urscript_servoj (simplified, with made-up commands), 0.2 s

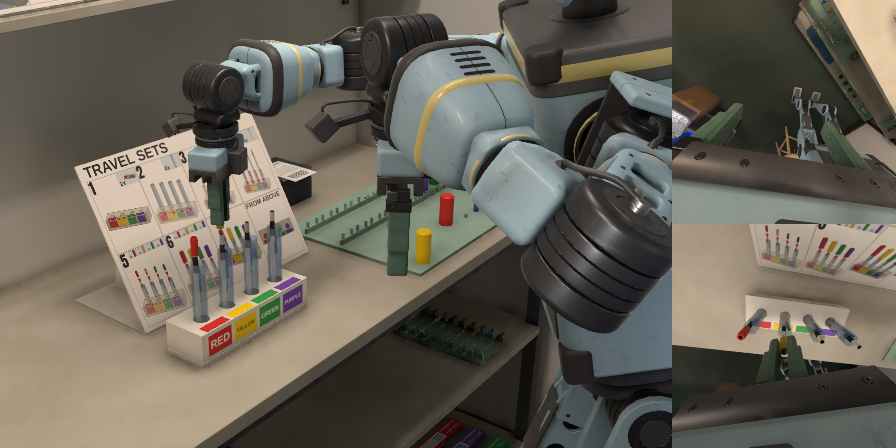R joints 96 19 -84 71 84 -93 66, 553 -107 220, -1 0 -100, -23 -97 0, 11. L joints 118 76 -76 134 -66 108 -117, 280 324 381, 0 0 -100, 0 -100 0, 110. Torso joints 502. Base. Camera 298 1267 807, 5 -92 -40, -100 -5 1
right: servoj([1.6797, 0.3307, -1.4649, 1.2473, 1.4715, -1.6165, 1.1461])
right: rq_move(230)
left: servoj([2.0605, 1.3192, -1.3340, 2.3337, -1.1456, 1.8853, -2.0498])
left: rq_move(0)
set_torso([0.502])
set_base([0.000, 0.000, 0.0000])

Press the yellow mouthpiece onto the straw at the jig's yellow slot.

right: servoj([1.6673, 0.3326, -1.4768, 1.2542, 1.4638, -1.5955, 1.1500])
right: rq_move(255)
